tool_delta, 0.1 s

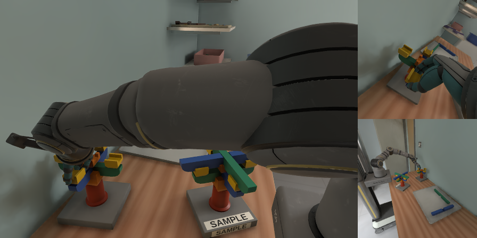R -236 323 388, -35 94 1, 11 3 99, 29, tips 12 18 104, 17 59 105, 3 59 105. Base. Camera 492, 1 42 91, 100 -2 0

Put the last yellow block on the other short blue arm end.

R500500500500500500501t500499500i500501500m500501500 B500500500
